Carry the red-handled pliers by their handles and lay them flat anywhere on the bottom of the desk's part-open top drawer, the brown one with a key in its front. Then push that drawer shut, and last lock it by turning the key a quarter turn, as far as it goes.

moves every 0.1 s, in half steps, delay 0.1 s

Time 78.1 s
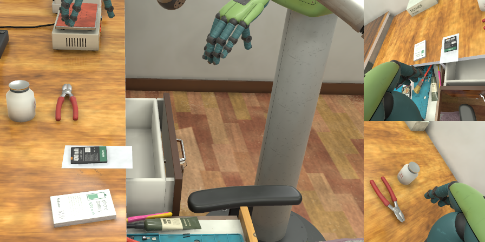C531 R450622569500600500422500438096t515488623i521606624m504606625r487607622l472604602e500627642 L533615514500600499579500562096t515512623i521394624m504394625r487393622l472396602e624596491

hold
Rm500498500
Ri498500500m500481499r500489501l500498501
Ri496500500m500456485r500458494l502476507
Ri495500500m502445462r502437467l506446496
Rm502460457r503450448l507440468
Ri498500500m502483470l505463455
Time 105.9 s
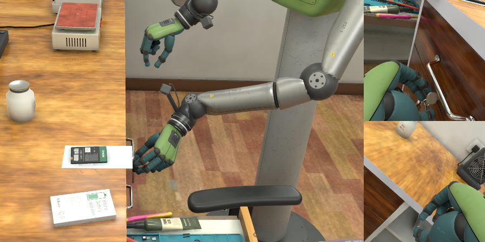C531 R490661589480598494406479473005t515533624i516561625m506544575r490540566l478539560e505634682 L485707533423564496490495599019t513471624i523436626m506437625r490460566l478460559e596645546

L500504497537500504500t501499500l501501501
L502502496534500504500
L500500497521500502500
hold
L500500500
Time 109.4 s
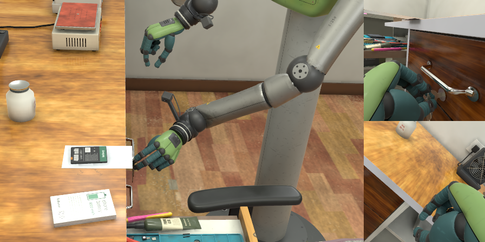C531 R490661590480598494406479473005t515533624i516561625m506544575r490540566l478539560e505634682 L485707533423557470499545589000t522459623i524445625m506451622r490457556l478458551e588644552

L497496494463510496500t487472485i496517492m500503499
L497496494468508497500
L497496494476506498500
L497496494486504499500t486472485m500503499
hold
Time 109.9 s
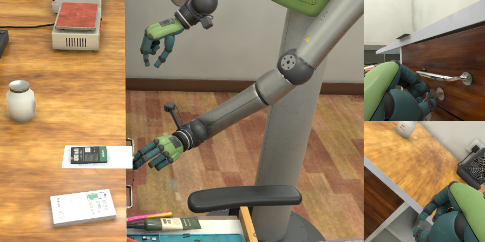C531 R490661590480598494406479473005t515533624i516561625m506544575r490540566l478539560e505634682 L485707532422551463507566575000t522459623i523444625m506450623r490457556l478458551e583642558

hold
hold
Lt493478489i498513494m500501499
Lt496492498i500504499
Lt500501500i500499500m500499500
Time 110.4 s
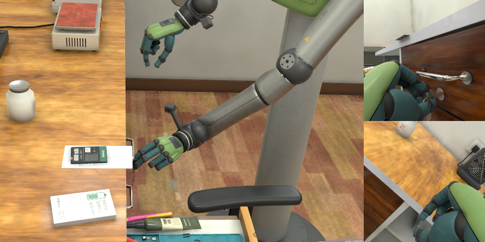C531 R490661590480598494406479473005t515533624i516561625m506544575r490540566l478539560e505634682 L485707532422550463508567574000t522459623i522444625m506450623r490457556l478458551e582642558

Lt500501500i500499500m500498500
Lt499501500i500498500m500497501
Lt499500499i500498500m500497500
Lt497504499i500494500m500493501r500501501l500501501
Lt494508500i500494500m500490502r500501502
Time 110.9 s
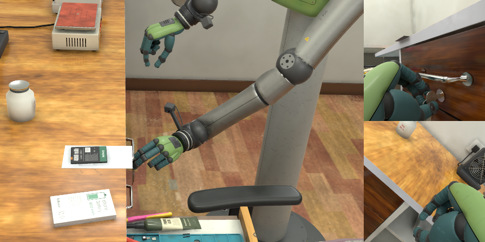C531 R490661590480598494406479473005t515533624i516561625m506544575r490540566l478539560e505634682 L484707532422550462508567574004t523463624i523441626m506447623r490457556l478458551e582641558

Lt492509500i501495500m500491502r500500505l501502505
Lt492507500m500494501r500501504l501501504
L501498501t497502500r500501507l501502504
L508496503m500498500l500501504
L518494508t501500501i500498500m500498500r500501504l500500504
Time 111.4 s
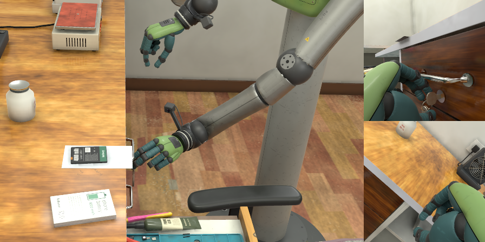C531 R490661590480598494406479473005t515533624i516561625m506544575r490540566l478539560e505634682 L485706532422550462507567573022t514473624i524436626m506436625r490459563l479461556e582641558

L531490513r500500502l500500502
L540486514500502500500t501502500i500497500m500497500
L550480514t500503500i500497500m500496500
L556478514t500502500i500498500m500498500
L557478512500500500500t500505500i500495500m500494500
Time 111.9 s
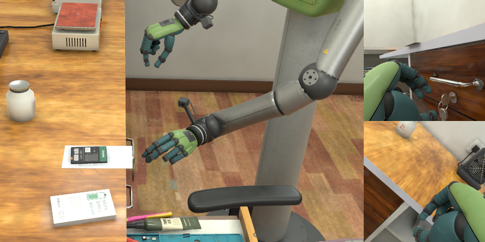C531 R490661589480598494406479473005t515533624i516561625m506544575r490540566l478539560e505634682 L495702535422550462508567573028t515475624i524432626m506432625r490460566l478461559e595645547

L559478514t500502500i500498500m500498500
L543482509t500505500i500495500m500495500e538500471
L527490505
L510496502
hold
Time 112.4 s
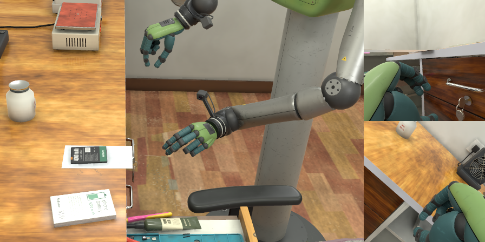C531 R490661590480598494406479473005t515533624i516561625m506544575r490540566l478539560e505634682 L507697537422550462508567574039t515480624i524426626m506426625r490460566l478461559e608646538

L499500501
hold
hold
hold
hold
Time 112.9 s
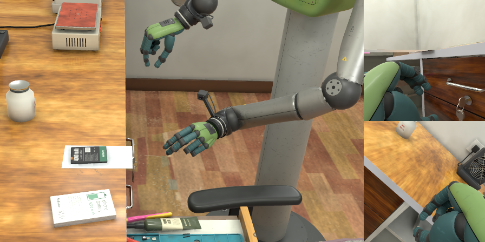C531 R490661589480598494406479473005t515533624i516561625m506544575r490540566l478539560e505634682 L507697538422550462508567573040t515480624i524426626m506426625r490460566l478461559e608646538

hold
hold
hold
hold
hold
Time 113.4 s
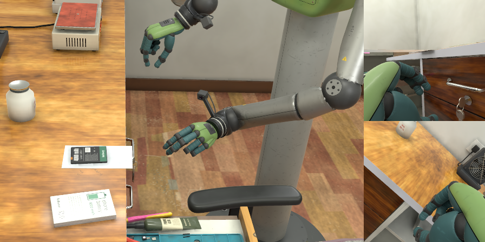C531 R490661589480598494406479473005t515533624i516561625m506544575r490540566l478539560e505634682 L507697538422550462508567573040t515480624i524426626m506426625r490460566l478461559e608646538

done
